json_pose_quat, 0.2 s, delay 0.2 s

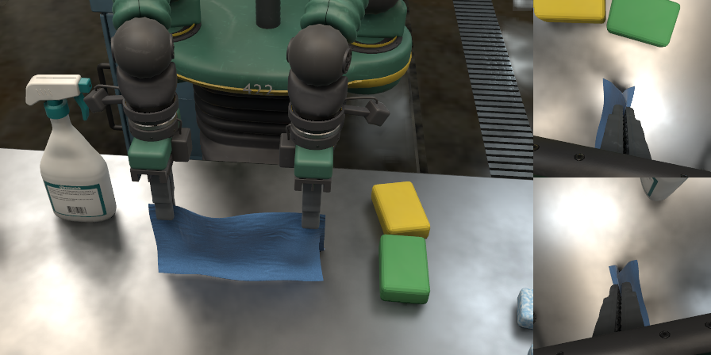R 551 -94 103, 5 0 -100, -100 -2 -5, 3. L 546 116 102, 5 0 -100, 100 3 5, 3. Base. Camera 1203 131 786, -73 -9 -68, -11 99 -1
{"right": {"position": [0.551, -0.094, 0.103], "rotation": [0.018, -0.715, 0.698, -0.017], "gripper": 0.003}, "left": {"position": [0.546, 0.116, 0.102], "rotation": [0.018, 0.697, 0.717, 0.018], "gripper": 0.003}, "base": [0.000, 0.000, 0.000]}

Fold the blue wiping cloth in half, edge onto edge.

{"right": {"position": [0.587, -0.089, 0.151], "rotation": [0.077, -0.702, 0.704, -0.075], "gripper": 0.006}, "left": {"position": [0.587, 0.121, 0.149], "rotation": [0.077, 0.701, 0.704, 0.078], "gripper": 0.000}}
